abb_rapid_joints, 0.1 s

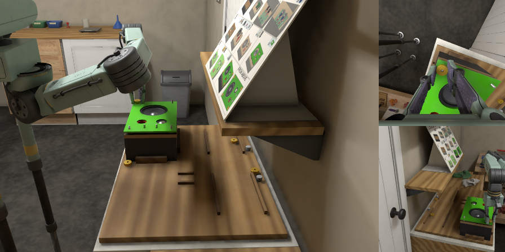R joints 27 110 -72 124 -63 93 -9, 503 236 154, 0 0 -100, 94 35 0, 23. Torso joints 616. Base. Camera 680 -913 590, 2 90 -44, 100 -2 0
MoveAbsJ [27.1,110.0,-72.3,124.0,-63.4,92.6,-9.5], vmax, fine, tool0;
g_MoveTo 23.4;
Set_torso [616.1];
Set_base [0.0,0.0,0.0];

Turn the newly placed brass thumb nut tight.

MoveAbsJ [27.3,110.8,-72.4,124.2,-63.3,92.1,17.4], vmax, fine, tool0;
g_MoveTo 0.4;
Set_base [0.1,-0.2,0.0];
